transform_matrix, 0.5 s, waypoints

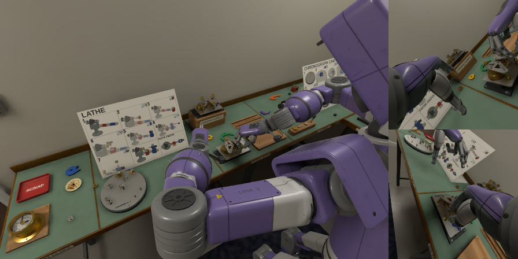R 431 62 74, 6 6 -100, 75 66 9, 7, tips 14 37 123, 24 58 125, 6 61 125, -10 40 60. L 493 248 120, 41 -20 -89, -75 48 -45, 96, tips 15 12 123, 24 -105 124, 6 -106 125, -10 -40 66. Base. Camera 0 539 713, 66 -34 -67, -46 -89 0
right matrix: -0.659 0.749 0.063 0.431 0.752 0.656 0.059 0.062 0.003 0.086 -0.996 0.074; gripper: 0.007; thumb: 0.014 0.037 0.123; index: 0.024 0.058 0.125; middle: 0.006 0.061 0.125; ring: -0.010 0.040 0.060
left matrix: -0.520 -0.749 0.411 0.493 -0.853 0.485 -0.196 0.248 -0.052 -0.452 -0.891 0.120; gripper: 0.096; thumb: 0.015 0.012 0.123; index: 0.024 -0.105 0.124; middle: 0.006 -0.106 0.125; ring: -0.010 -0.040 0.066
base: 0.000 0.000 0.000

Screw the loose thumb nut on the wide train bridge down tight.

right matrix: -0.434 0.898 0.077 0.429 0.901 0.433 0.035 0.060 -0.002 0.084 -0.996 0.074; gripper: 0.000; thumb: 0.019 0.058 0.115; index: 0.021 0.045 0.120; middle: 0.005 0.045 0.118; ring: -0.010 0.041 0.056
left matrix: -0.516 -0.748 0.417 0.493 -0.854 0.485 -0.187 0.247 -0.063 -0.453 -0.889 0.120; index: 0.024 -0.106 0.124; middle: 0.005 -0.106 0.125
